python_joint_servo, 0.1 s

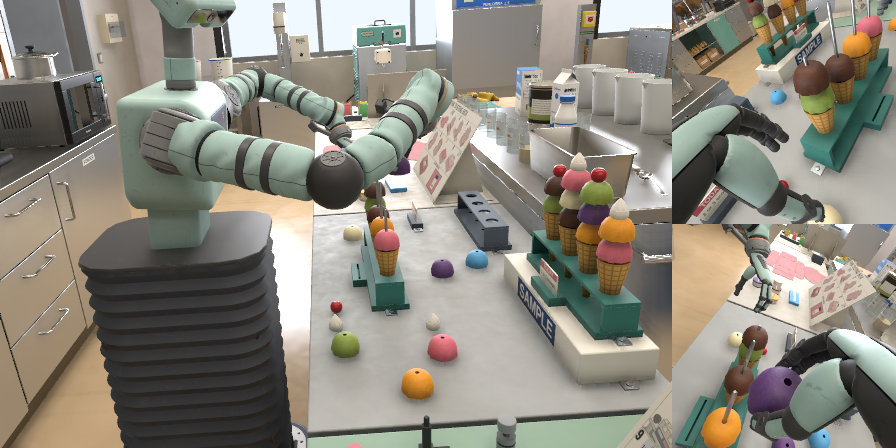R joints 73 43 -43 88 136 -97 19, 467 -51 1083, -36 10 -93, 27 96 -1, 44, tips 13 11 104, 18 66 105, 3 69 105. L joints 35 94 -44 127 109 -38 24, 380 242 974, -19 -33 -92, -86 50 0, 64, tips 13 -1 105, 18 -78 106, 3 -77 105. Torso joints 274. Base. Camera 317 -1215 1398, 1 94 -35, 100 -3 -6
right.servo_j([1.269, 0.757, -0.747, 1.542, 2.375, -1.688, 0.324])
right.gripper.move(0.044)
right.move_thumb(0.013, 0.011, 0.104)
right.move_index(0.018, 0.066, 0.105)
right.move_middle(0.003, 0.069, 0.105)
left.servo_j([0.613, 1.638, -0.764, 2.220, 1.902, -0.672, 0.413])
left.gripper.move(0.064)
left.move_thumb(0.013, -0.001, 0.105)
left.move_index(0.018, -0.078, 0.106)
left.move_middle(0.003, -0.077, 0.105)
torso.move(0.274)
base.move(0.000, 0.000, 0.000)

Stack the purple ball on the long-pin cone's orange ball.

right.servo_j([1.269, 0.757, -0.748, 1.544, 2.376, -1.686, 0.326])
right.gripper.move(0.029)
right.move_thumb(0.014, 0.024, 0.102)
right.move_index(0.017, 0.059, 0.104)
right.move_middle(0.004, 0.063, 0.104)
left.servo_j([0.528, 1.554, -0.813, 2.154, 1.794, -0.607, 0.331])
